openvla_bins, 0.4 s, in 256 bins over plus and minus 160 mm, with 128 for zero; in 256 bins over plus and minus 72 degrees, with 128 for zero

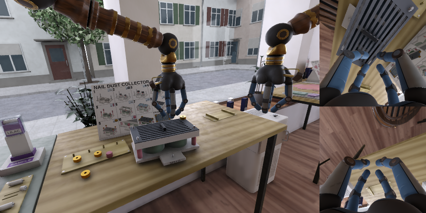R 457 4 650, 6 95 31, -76 -16 62, 30, tips 0 -25 178, 25 0 179, 0 25 178, -25 0 179. L 48 26 678, 6 95 31, -99 9 -10, 40, tips 0 30 178, 30 0 179, 0 -30 179, -30 1 178. Base. Camera 378, -6 -95 -31

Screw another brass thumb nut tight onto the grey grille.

128 128 128 128 128 128 40 128 128 128 128 128 128 128 128 128 128 128 128 55 141 104 125 78 112 52 128 128 128 128 128 128 128 128 128 128 128 128 128 128 128
